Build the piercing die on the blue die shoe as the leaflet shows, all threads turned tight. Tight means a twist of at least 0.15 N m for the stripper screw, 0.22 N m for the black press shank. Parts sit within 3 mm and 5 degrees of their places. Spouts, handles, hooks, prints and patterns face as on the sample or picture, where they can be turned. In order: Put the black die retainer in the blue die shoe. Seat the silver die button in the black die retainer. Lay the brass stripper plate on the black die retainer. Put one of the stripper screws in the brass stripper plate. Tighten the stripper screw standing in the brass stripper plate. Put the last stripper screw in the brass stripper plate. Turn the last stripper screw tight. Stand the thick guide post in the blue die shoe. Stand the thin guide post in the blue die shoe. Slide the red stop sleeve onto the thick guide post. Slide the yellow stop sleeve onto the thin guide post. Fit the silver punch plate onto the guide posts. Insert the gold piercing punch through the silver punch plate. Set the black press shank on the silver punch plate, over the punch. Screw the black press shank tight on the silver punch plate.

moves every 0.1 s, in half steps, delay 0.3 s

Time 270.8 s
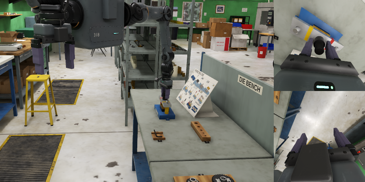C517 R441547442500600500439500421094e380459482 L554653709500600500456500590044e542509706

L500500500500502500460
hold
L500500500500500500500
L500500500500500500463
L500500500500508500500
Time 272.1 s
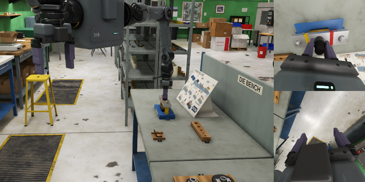C517 R441547442500600500439500421094e380459482 L554653709500600500529500596036e542509706

Re501500498 L501500503500608500500e497502503
L501500503500608500500
L501500503500610500500
L501500503500610500500
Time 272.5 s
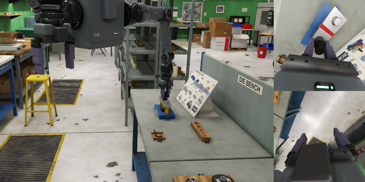C517 R441547442500600500439500421094e380459482 L554654709500600500590500543036e543509706

L501500503500610500500
L501500503500608500500
L501500503500610500500
L501500503500610500500
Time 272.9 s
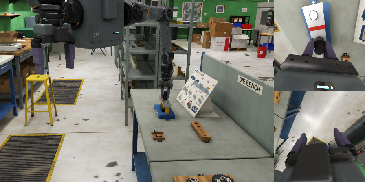C517 R441547442500600500439500421094e380459482 L554654709500600500593500463036e542509706

L501500503500608500500
L502500501500608500500
L502500501500610500500
L502500501500610500500
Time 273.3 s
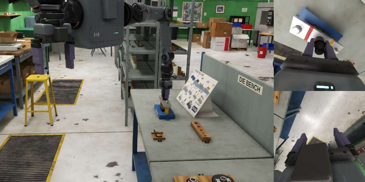C517 R441547442500600500439500421094e380459482 L554654709500600500536500407036e543509706

L502500501500610500500
L502500501500610500500
L502500501501608498500
L502500501500608500500
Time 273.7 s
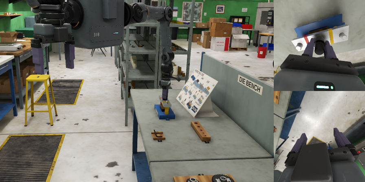C517 R441547442500600500439500421094e380459482 L554654709499600500456500410036e543509705

L502500501500610500500
L500500500500602500510e496500505
L500500500500564500509
hold
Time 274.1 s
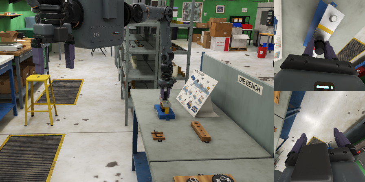C517 R441547442500600500439500421094e380459482 L554654709499600500404499472036e544509705

hold
hold
L500500500500500500500
hold
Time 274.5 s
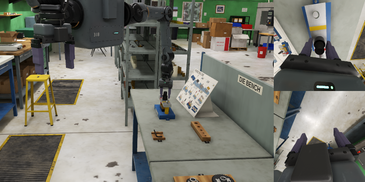C517 R441547442500600500439500421094e380459482 L554654709500600500402500521046e543509705

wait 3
L500500500500454500500
L501500498500408500500
L501500498500392500500
L498500499500392500500
L498500499500390500500
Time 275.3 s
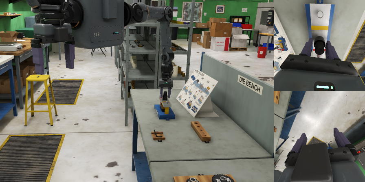C517 R441547442500600500439500421094e380459482 L554654709500600500400500497045e543509705

L500500500500390500500
L500500500500392500500
L500500500502392501500
L500500500502390501500
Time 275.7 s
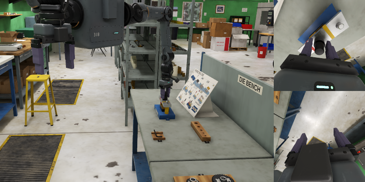C517 R441547442500600500439500421094e380459482 L554654709500600500435500424045e543509705

L500500500501390498500
L499500502501390498500
L500500500500392500500
L500500500500392500500
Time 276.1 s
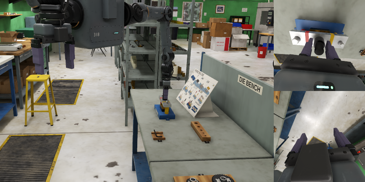C517 R441547442500600500439500421094e380459482 L554654709500600500511500401045e543509706

L500500500500392500500
L500500500500390500500
L500500500500390500500
L500500500500392500500
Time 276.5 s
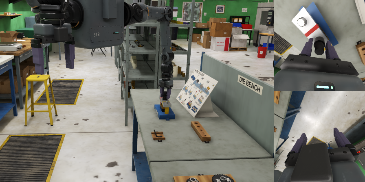C517 R441547442500600500439500421094e380459482 L554654709500600500581500441045e543509706

L500500500500392500500
L500500500500392500500
L500500500500390500500
L500500500500390500500
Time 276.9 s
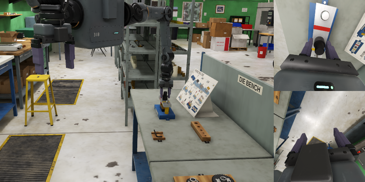C517 R441547442500600500439500421094e380459482 L554654709500600500598500519045e543509706

Re501500498 L500500500500392500500e492500506
L498500499500392500500
L501500498500390500500
L498500499500390500500
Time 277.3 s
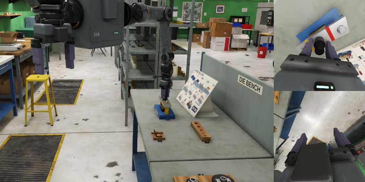C517 R441547442500600500439500421094e380459482 L554654709500600500543500590045e542509706

L500500500500398500500
L500500500500438500500
L500500500500478500500
L500500500
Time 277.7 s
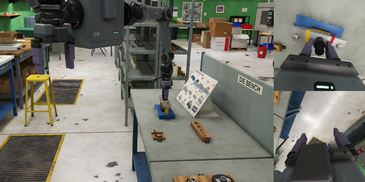C517 R441547442500600500439500421094e380459482 L554654709500600500473500596045e541509707

L500500500500500500494
hold
hold
hold
L500500500500500500494
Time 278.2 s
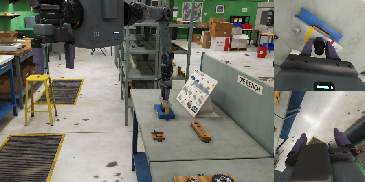C517 R441547442500600500439500421094e380459482 L554654709500600500455500590045e541509707

hold
L500500500500500500494
hold
L500500500500508500500
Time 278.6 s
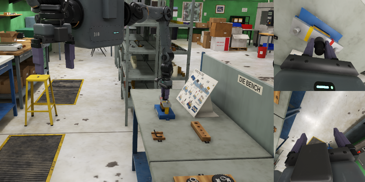C517 R441547442500600500439500421094e380459482 L554654709500600500456500590036e541509707

L500500500500546500500
L500500500500588500500
L500500500500606500500
L500500500500608500500
L500500500500608500500
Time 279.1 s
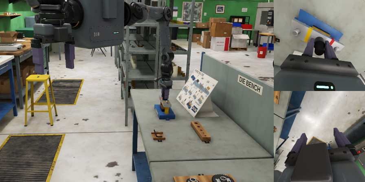C517 R441547442500600500439500421094e380459482 L554654709500600500469500595036e542509707

L501500498500610500500
L501500498500610500500
L501500498500610500500
L501500498500608500500
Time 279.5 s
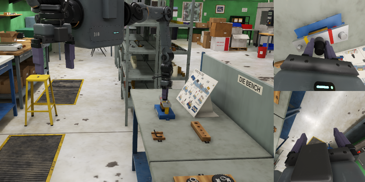C517 R441547442500600500439500421094e380459482 L554654709500600500557500582036e542509706

L499500497500608500500
L499500497500610500500
L499500497499610502500
L499500497499608502500
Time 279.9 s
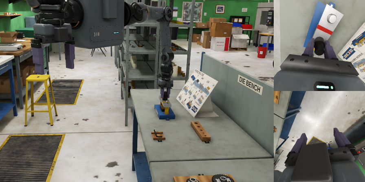C517 R441547442500600500439500421094e380459482 L554654709500600500597500524036e542509706

L499500497500610500500
L498500499500610500500
L498500499502610501500
L498500499502608501500
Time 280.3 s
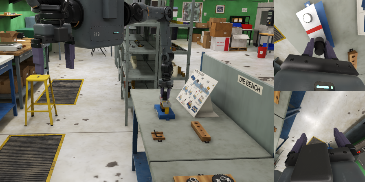C517 R441547442500600500439500421094e380459482 L554654709500600500584500445036e543509706

L498500499499608502500
L498500499499610502500
L497498501500610500500
Re501500498 L498500499500610500500e494500504
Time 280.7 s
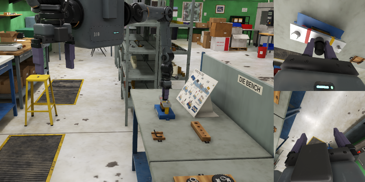C517 R441547442500600500439500421094e380459482 L554654709500600500516500401036e543509705

L501500498500610500500
L501500498500612500500
L498500499500614500500
L497500501500612500500
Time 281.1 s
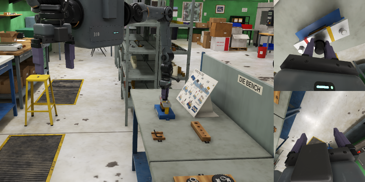C517 R441547442500600500439500421094e380459482 L553654709500600500439500420036e543509705

L500500500499606502500
L501500498499566502500
L498500499500524500500
hold
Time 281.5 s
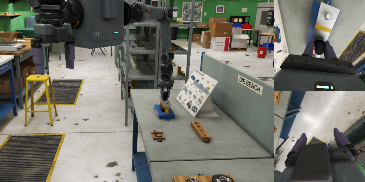C517 R441547442500600500439500421094e380459482 L554654709500600500400500491036e543509705

L500500500500502500500
hold
L500500500500502500515
hold
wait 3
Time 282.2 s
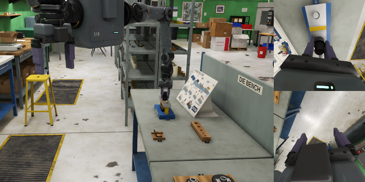C517 R441547442500600500439500421094e380459482 L554654709500600500402500520035e543509705

L500500500
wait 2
L500490500500500500520
L500478500
L502458501
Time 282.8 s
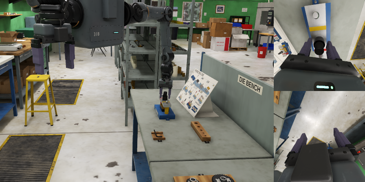C517 R441547442500600500439500421094e380459482 L554654709500600500402500521050e543509705

L500440500
L499422502
L499414502
L500420500e470428502
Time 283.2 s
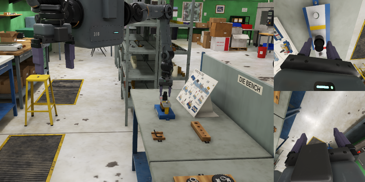C517 R441547442500600500439500421094e380459482 L554647709500600500402500521059e541501706

L498432499e473438499
L498452499e482456496
L502470501
L501488498
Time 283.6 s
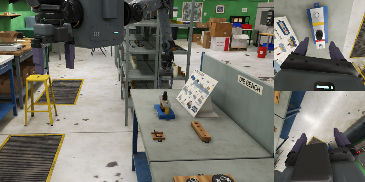C517 R441547442500600500439500421094e380459482 L554632709500600501402500521070e537488706

hold
hold
hold
hold
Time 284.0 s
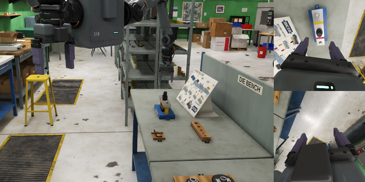C517 R441547442500600500439500421094e380459482 L554624709500600500402500521070e534481706

hold
hold
hold
hold
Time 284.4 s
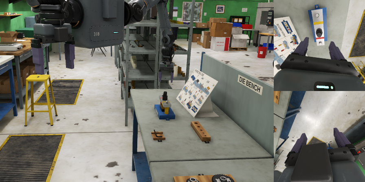C517 R441547442500600500439500421094e380459482 L554624709500600500402500521070e535481706

hold
hold
hold
hold
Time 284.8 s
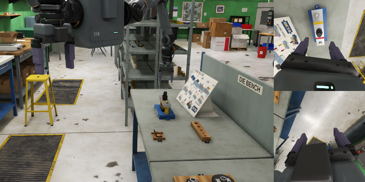C517 R441547442500600500439500421094e380459482 L554624709500600500402500521070e535481706

done
